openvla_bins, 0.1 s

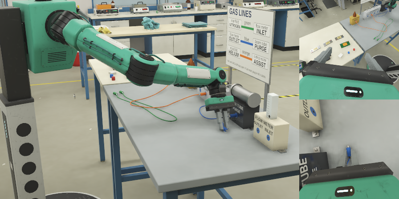R 301 111 1562, 14 98 -15, -97 11 -23, 13. L -419 -490 2368, 80 60 -2, -38 47 -80, 110. Base. Camera 602, -3 -95 -30

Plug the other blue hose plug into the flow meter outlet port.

127 125 123 128 125 127 1 128 128 128 128 128 128 255 128 128 128
